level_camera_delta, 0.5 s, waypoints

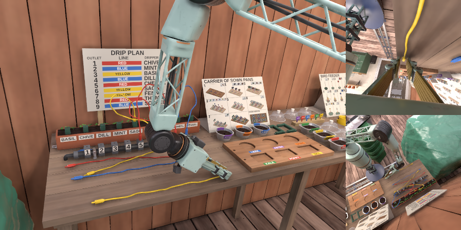R 234 574 825, 76 58 30, -36 0 93, 24. Base. Camera 602, 2 38 92, 100 -6 0

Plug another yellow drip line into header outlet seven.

R500500500500500500476
